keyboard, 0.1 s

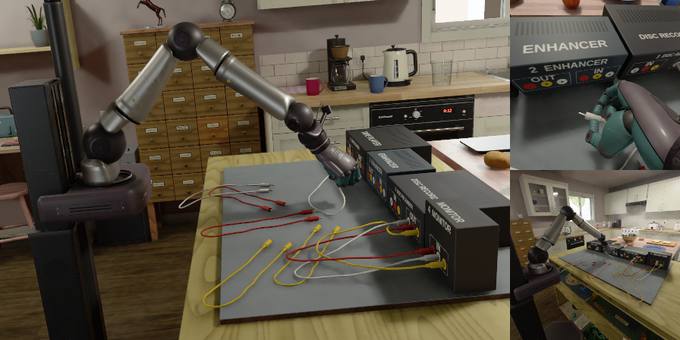R 206 486 1468, 6 90 44, 83 20 -52, 0, tips 18 35 106, 19 56 108, 6 45 62, -10 43 56, -22 42 51. Base. Camera 547, -2 28 96, 100 8 0

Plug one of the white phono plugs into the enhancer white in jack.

> d2 r1 s5 e4 j1 x1
